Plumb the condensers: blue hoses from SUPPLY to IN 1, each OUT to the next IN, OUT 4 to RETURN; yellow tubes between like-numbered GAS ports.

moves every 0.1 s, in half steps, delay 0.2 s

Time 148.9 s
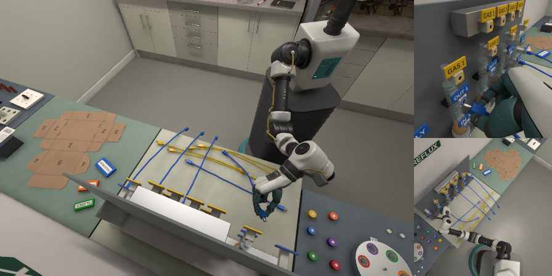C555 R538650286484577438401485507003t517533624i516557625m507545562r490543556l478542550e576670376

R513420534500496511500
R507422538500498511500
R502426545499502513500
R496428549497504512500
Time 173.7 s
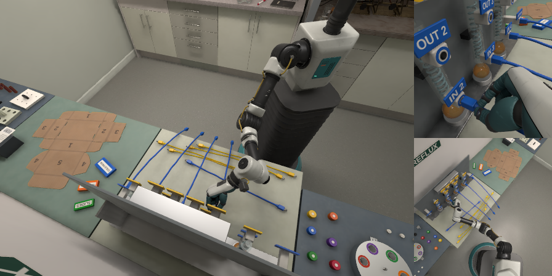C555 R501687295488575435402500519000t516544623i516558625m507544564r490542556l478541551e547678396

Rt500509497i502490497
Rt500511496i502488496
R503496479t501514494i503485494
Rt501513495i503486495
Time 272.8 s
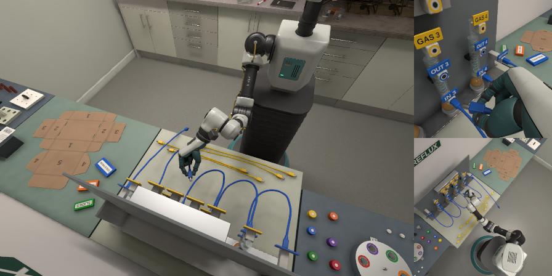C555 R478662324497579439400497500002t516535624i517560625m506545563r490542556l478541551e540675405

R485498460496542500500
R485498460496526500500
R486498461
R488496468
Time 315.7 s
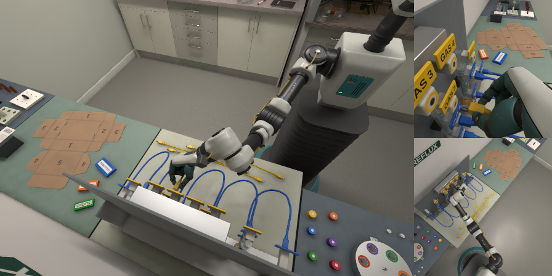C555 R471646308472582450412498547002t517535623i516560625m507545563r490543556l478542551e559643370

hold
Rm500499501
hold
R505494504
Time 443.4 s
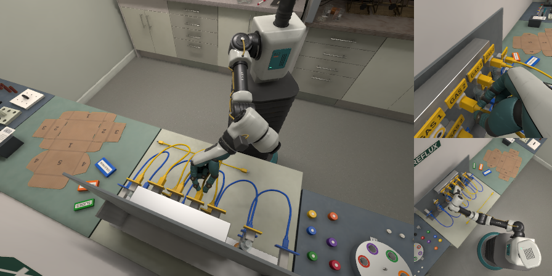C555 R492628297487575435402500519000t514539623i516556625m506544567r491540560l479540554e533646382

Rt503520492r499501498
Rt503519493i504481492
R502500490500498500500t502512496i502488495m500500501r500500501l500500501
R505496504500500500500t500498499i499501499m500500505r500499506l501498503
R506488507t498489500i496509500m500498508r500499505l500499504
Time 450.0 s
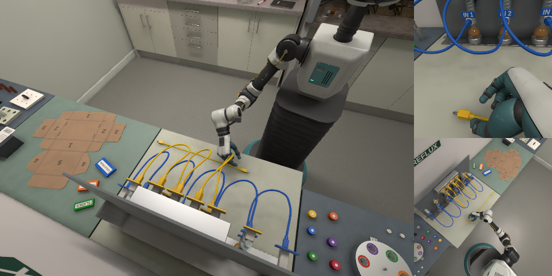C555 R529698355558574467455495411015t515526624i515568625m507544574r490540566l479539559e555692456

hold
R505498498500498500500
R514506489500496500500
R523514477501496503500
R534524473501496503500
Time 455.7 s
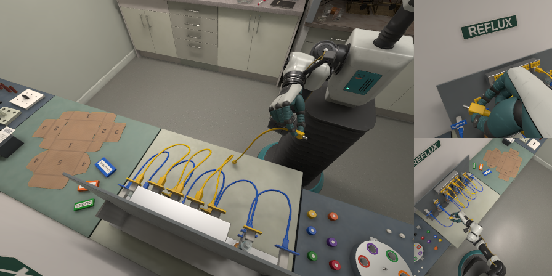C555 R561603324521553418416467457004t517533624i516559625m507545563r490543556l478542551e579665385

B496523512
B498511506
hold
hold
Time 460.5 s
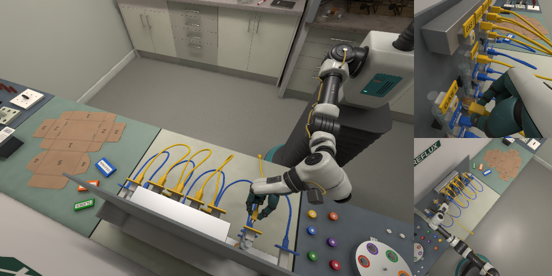C555 R530645284475582448409499542004t517533624i516559625m507545562r490543555l478542551e606643358

hold
hold
hold
hold
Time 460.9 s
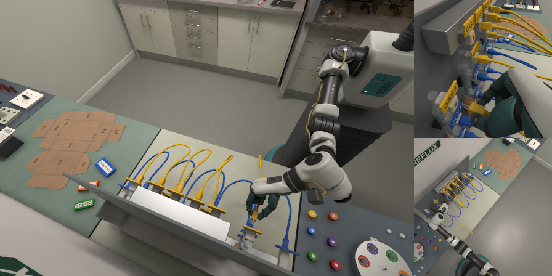C555 R530645284475582448409499542004t517533624i516559625m507545562r490543555l478542551e606643358

R500496496499496497500
R496496489499492497500
R494496489499492497500
R498498490
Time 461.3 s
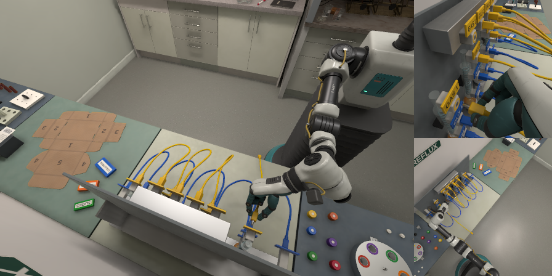C555 R530645283477582448408500540004t517533624i516559625m507545562r490543555l478542551e605642358

R500496491500498500500
R501494492
Rt501514495i503486495m500500501
Ri502486495
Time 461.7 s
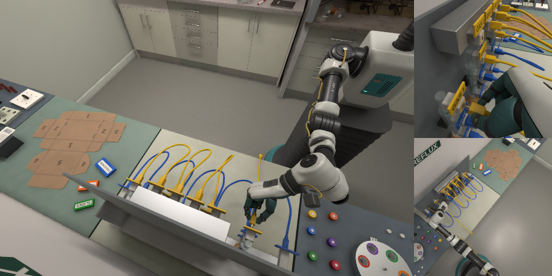C555 R529646280479582447407501537004t517533624i516559625m507545562r490543555l478542551e604639358

R503498499t502517494i503483493
Rt502519493i503480492
R503496499t503522491i504478490
Rt504525489i505475488
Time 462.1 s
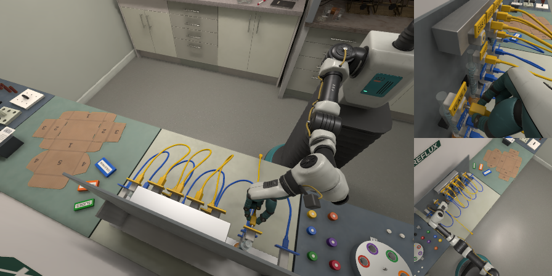C555 R529646280479582447407501537003t516533624i516559625m507545563r490543555l478542551e604638358

Rt504528488i505472486
hold
R504494495498498499500t505527488
R504492491i505473487
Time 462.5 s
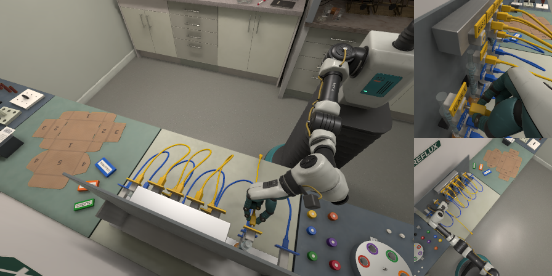C555 R529646280479582447407501537003t515534624i516559625m507545563r490543555l478542551e604638358

R504492486500498500500
R504494482
R504496480
R505496483497498501500
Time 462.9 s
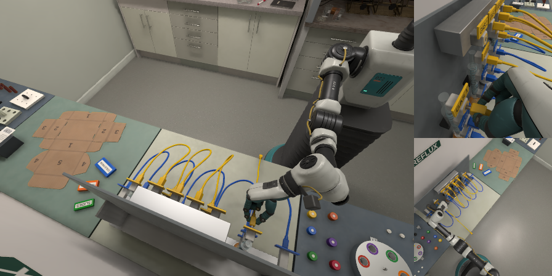C555 R528645279480582447407501537002t515535623i516559625m507545563r490543555l478542551e604636357

R507498484
R506498485t508525489
hold
hold
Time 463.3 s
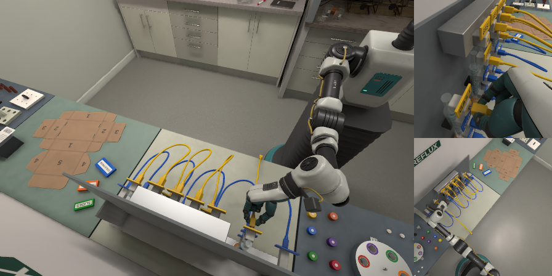C555 R528645278480582447407501537002t514536623i516560625m507545563r490543555l478542551e604633357

Rt504526489
hold
R505498489t505529487i506468484
R504496495t506529486i507467482
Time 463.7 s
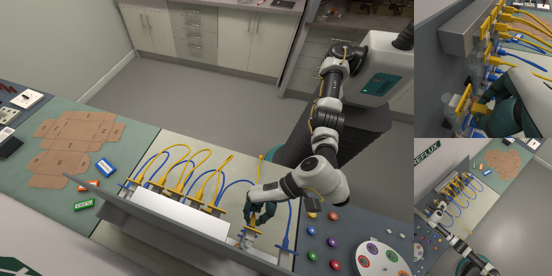C555 R528645278480582447407501537002t513536623i516560625m507545563r490543555l478542551e604633357

R503496499t503515494i503482493
R503496499t499500500i500501500
R505498504497494501500t500498500i500502500
R507500514492486503500t500496500i500504500
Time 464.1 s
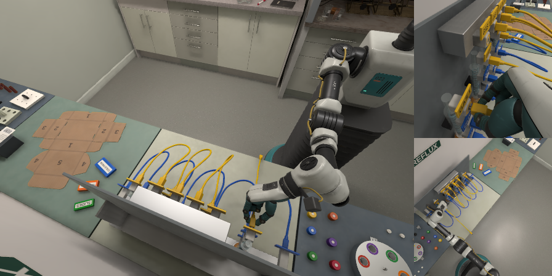C555 R528645278480582447407501536002t513535623i515560625m507545563r490543555l478542551e604635357

R510502526487480505500i500503500
R512502532485478504500t500497500
R511500529488480503500t502502502i500495500m499499511r500497511l501497509
R509500519492486503500t502502502
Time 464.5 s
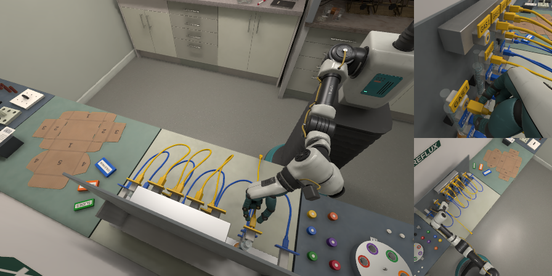C555 R529646281484578439403501526008t513532623i515565626m507545563r490543555l478542551e603645360

R507498510497494503500t502503501i501494500
Rt501503500i501496500m500500503
Rt501510497i501490497m501500500r500500499
Rt500503500i500497500m500500501r500501500
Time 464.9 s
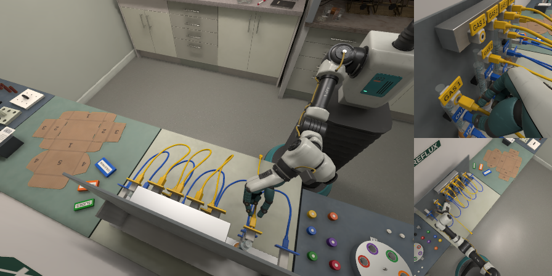C555 R531646284488574434402500518003t515534625i516560626m506544574r490540566l479539559e602655365

R503494499t501510497i502489496m500500499r500500499l500500499
R502490496t502518493i503481492m500500497r500500497l501500497
R502490490t503520492i504479491
R503492484t502517494i503482493m500500497r500500497l501501497
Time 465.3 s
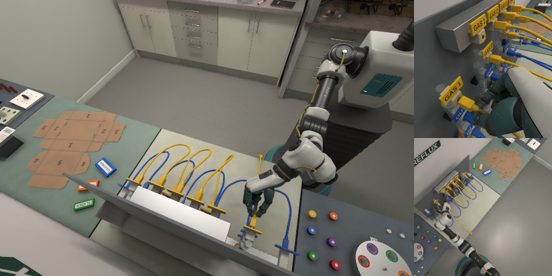C555 R531646284488575435402500518000t515538624i516556625m506544574r490540565l479539559e602655365

R503496477t502515495i503484494m500500497r500500497l501500497
R503500473t502513495i503485494m500500497l500500498
R503500469t502512496i503487495m500500497r500500497l500500498
R504500467t502510497i502489496m500500497r500501497l500500498
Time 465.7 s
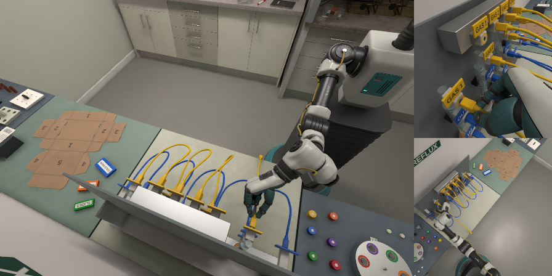C555 R530645283487575435402500519000t514538624i516556625m506544569r490540561l479539555e602652364

R502502470m500500497l500501498
Rt501511497i502487496m500500497r500501498
Rm500500497l500501499
Rt502511496r500501498l500501499
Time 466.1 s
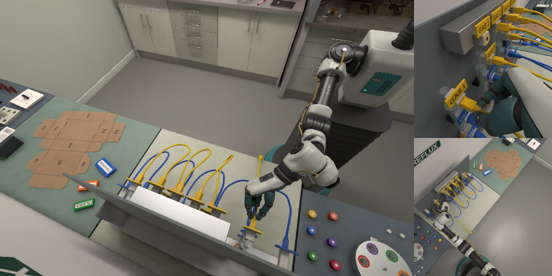C555 R530645282487575435402500520000t515538624i516556625m507544566r490541558l479540552e603650363

R506502472t502510497i502488496m500501498
Rt501508498i501491497r499501499l500501499
R506502472t501506498i501493497m500501500r499501500l500501500
R504500480t501505499i501494498m500499501r500501501l500500501
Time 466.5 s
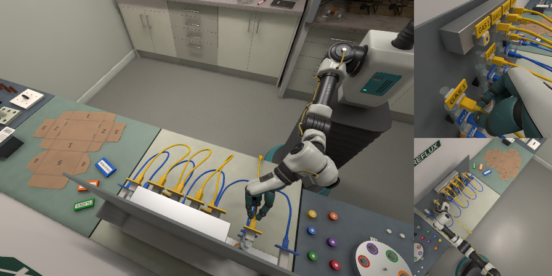C555 R530645282487575436402499520000t514538624i516556626m507545563r490542556l478541551e603650363

R504498495498498499500t501498500i500501500m500501503r500498502l500500503
R504494506500500500500t501490501i499508500m500497507r500499505l501498506
R505490513t501488501i499510500m500499506r500499508l501498506
R507474518t500490500i499511500
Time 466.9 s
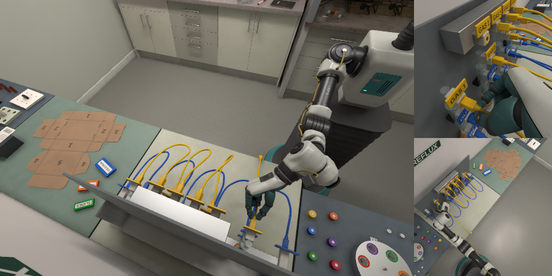C555 R530645282487575435402500519000t515537624i516558626m507545565r490541558l478541553e603651363

R510450526502498501500m500500502r500500504l500499503
R517448536504486502500i500502500m500500502
R526474546508468501500i500499500
R531502553512452503500m499500502
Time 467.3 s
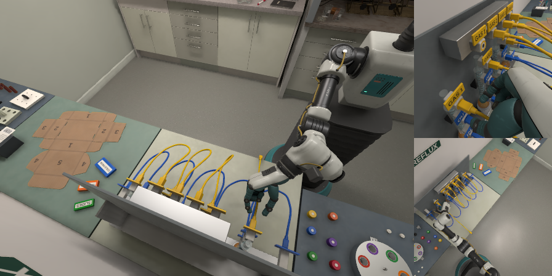C555 R532639285488576436402499518015t515526624i515569625m507543571r490541565l478539559e602652363

R535512555513444506500m499500502
R536514553514442508500m500500502
R536516551513440510500
R539518550512442512500
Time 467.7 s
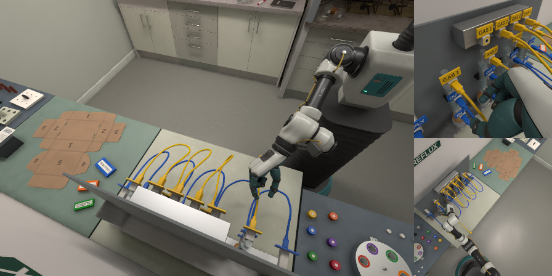C555 R538640297507581441402496483015t515526624i515568625m506543573r490541566l478539560e597659371

R539522550512442512500
R539526550513442510500
R539532550513444510500
R536534547514448508500
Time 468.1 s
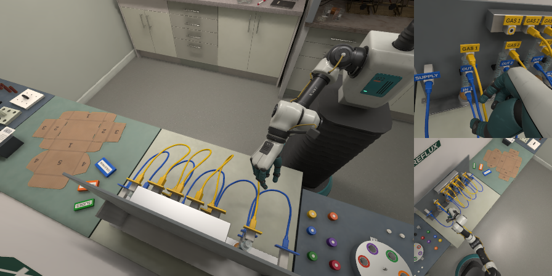C555 R547645308521587456418491443015t515526624i515568625m507543574r490541566l478539560e588666385

R532528541513456506500
R524520530509468504500
R515514520505482502500
R509504510502492501500
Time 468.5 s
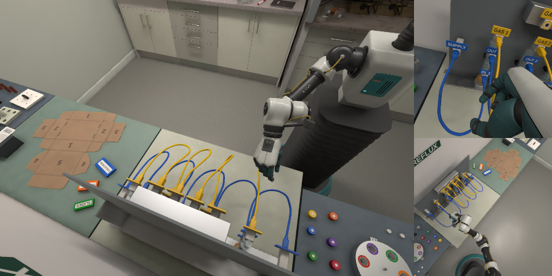C555 R554652318528592473444493418015t515526624i515568625m507543574r490541566l478539560e579669399

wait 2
R502496501500500500500
hold
B499498502
B498493507
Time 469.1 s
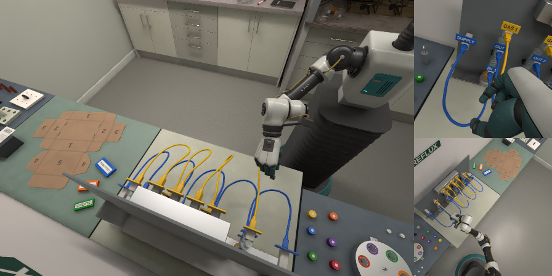C555 R555654320529593476449494414015t515526624i515568625m507543574r490541566l478539560e577669403

B495486515
B492478523
R498498504 B490471530
B488466535
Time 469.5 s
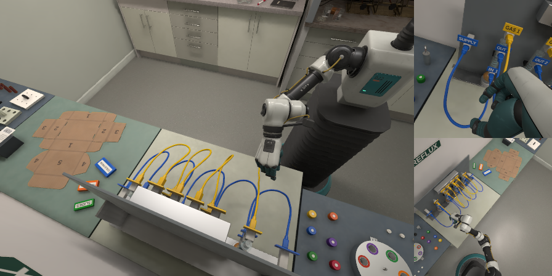C555 R556654319529593477451494413015t515526624i515568625m507543574r490541566l478539560e575669403

B487462540
B487459542
B486457544
B486458544
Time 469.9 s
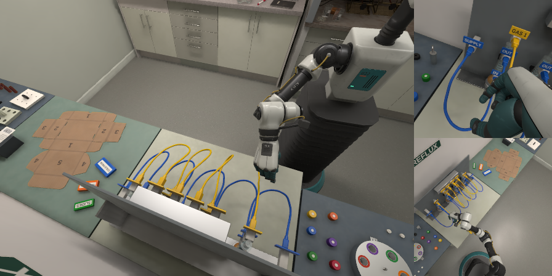C555 R554654317532593480460494409015t515526624i515568625m507543574r490541566l478539560e566669402

B487460541
B488463538
B489468534
B491474527
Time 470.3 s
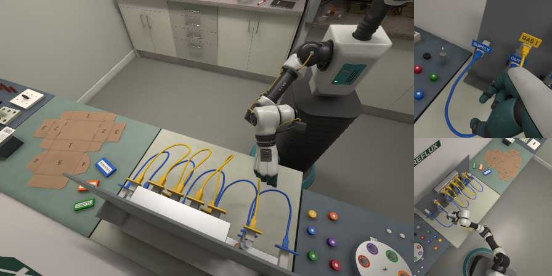C555 R554654313534593484472494404015t515526624i515568625m507543574r490541566l478539560e555669399

B493481520
B496489512
hold
hold
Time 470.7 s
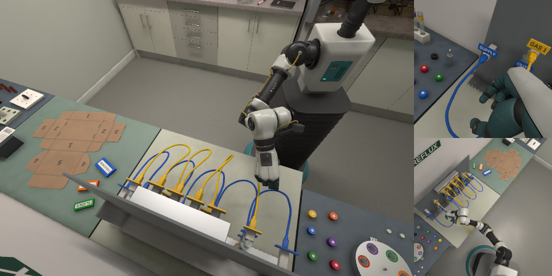C555 R554654311535593487480494402015t515526624i515568625m507543574r490541566l478539560e548669396

hold
hold
hold
R502502510499492502500
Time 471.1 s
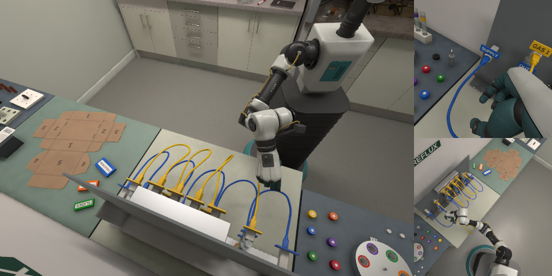C555 R555654310535593488481494402015t515526624i515568625m507543574r490541566l478539560e548669396

R507510518501484503500
R509518528504472506500
R511526540505462509500
R510536552505454509500
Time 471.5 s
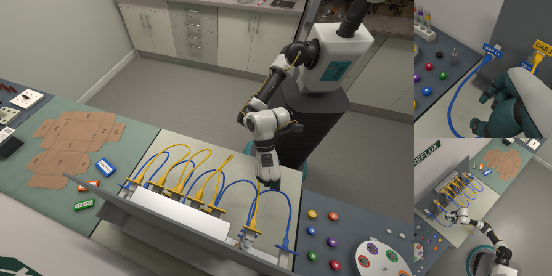C555 R555656312535593490486494401015t515526624i515568625m507543574r490541566l478539560e545669398

R510542561505448509500
R509546569506444507500
R510550572507444505500
R507550573505446502500
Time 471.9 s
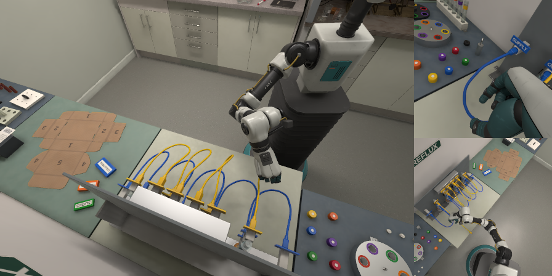C555 R556664323529596504519498402015t515526624i515568625m507543574r490541566l478539560e536667408

R506552575504444502500
R505556577502444501500
R506556575503446499500
R506558575501446498500
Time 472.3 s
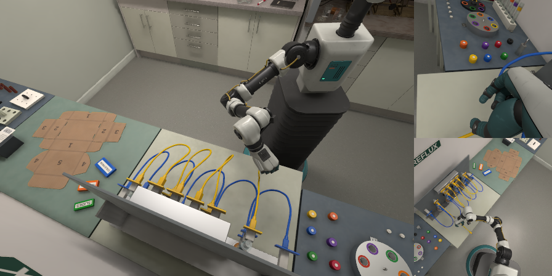C555 R557675339521596518557503418015t515526624i515568625m507543574r490541566l478539560e527662421

R504556570499448497500
R503548558497456497500
R504536545497466497500
R502522529496478498500
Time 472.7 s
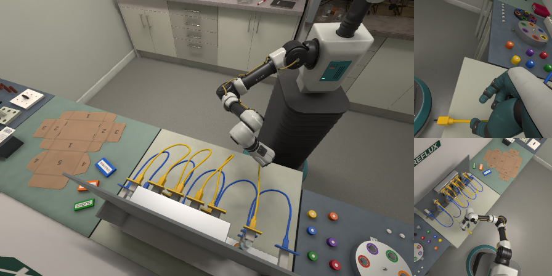C555 R558688355513596525585502447015t515526624i515568625m507543574r490541566l478539560e523660430

R502512516498488499500
R503504508500494500500
hold
hold
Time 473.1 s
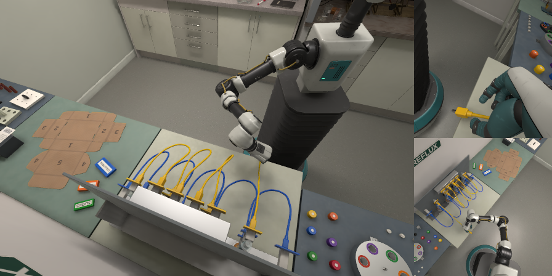C555 R558695361510596525593500463015t515526624i515568625m507543574r490541566l478539560e522659434

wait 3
R503496499
hold
hold
R500498500
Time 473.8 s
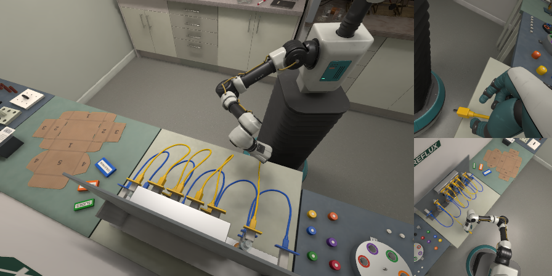C555 R558695362510596526593500464015t515526624i515568625m507543574r490541566l478539560e522660434

hold
R504500502
R511510509497500501500
R517526516497500503500
R518540523496500505500
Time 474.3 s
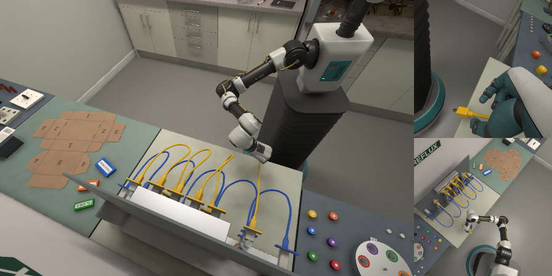C555 R558695362510596526593500464015t515526624i515568625m507543574r490541566l478539560e523660433

R517546525
R511540516497500503500
R504530500
R499520493
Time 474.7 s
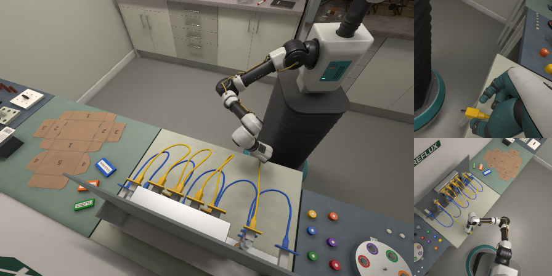C555 R561703366508597523593501464015t515526624i515568625m507543574r490541566l478539560e523661439

R500514491
R501508494t501506499i501493499l501500499
R501504498t500504500i500495500l501500500
Ri500496500
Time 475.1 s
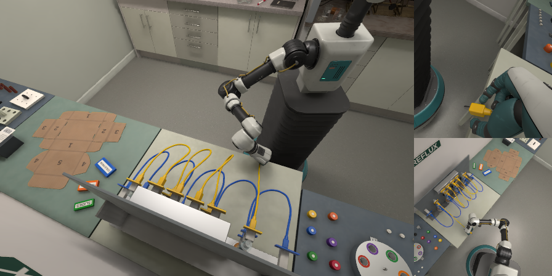C555 R561709365508597522593501464015t515526624i515568625m507543574r490541566l478539560e526667439

R501500503t500502501i500497501
Rt500503500i501495500
Rt500504500i501494500
Rt500505500i501493500
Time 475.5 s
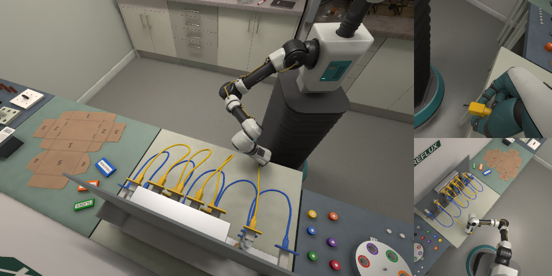C555 R561710365508597522593501464008t515530624i515563626m507543574r490541566l479539560e527668439

Rt500507498i501492497
Rt501520494i503479492m500500498r500500498l500500498
R502496501t503531487i505469485m500500497r500500497
R502478501t503525491i505475490m500500497l501500497
